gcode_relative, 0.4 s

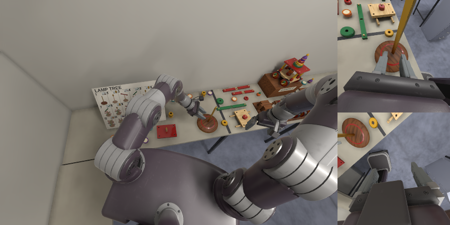R 385 -341 277, 0 0 -100, 0 -100 0, 94. L 502 -92 105, 1 -76 -65, -100 -2 1, 34. Base. Camera 8 15 914, 49 13 -86, 25 -97 0

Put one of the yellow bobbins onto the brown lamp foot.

T1 G91 G1 X-0.5 Y2.2 Z0.9
T2 G91 G1 X-0.3 Y2.3 Z0.9
M100 (base) 3.0 -12.0 2.5
